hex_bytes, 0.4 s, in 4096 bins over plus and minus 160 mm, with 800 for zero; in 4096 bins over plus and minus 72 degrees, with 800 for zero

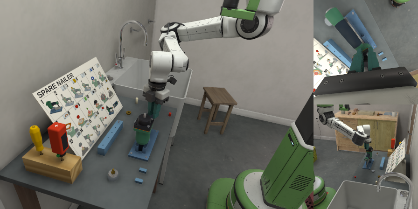R 39 466 687, 0 100 0, 80 0 -61, 16. Base. Camera 657, 6 52 85, 99 -11 0

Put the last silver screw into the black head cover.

95A5FB8288027FD670C16800800800
